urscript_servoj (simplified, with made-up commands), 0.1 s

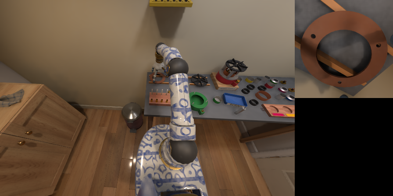R joints 2 57 9 54 -8 70 -85, 678 18 48, 1 0 -100, 0 100 0, 142, tips 0 -83 144, 69 40 146, -69 40 146. Torso joints 537. Base. Camera 11 147 672, 56 -3 -83, -5 -100 0
servoj([0.0407, 0.9865, 0.1573, 0.9395, -0.1429, 1.2192, -1.4780])
rq_move(0)
set_thumb([0.000, -0.083, 0.144])
set_index([0.069, 0.040, 0.146])
set_middle([-0.069, 0.040, 0.146])
set_torso([0.537])
set_base([0.000, 0.000, 0.0000])

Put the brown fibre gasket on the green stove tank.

servoj([0.0398, 0.9885, 0.1571, 0.9413, -0.1438, 1.2113, -1.4773])
set_thumb([0.000, -0.086, 0.144])
set_index([0.075, 0.044, 0.144])
set_middle([-0.075, 0.044, 0.144])
